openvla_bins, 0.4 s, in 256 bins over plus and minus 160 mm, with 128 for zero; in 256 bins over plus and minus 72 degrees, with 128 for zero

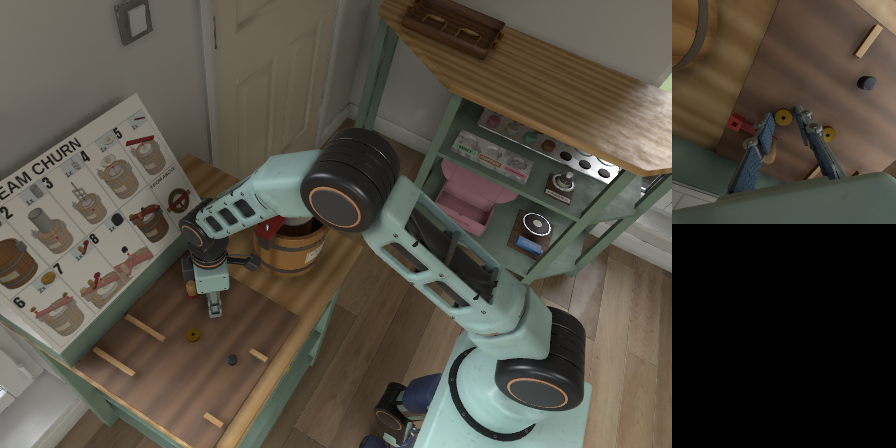R -266 166 989, -17 60 79, 28 79 -54, 37. Base. Camera 1749, 16 -60 -78

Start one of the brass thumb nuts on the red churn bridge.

128 129 129 128 128 128 28 128 128 128
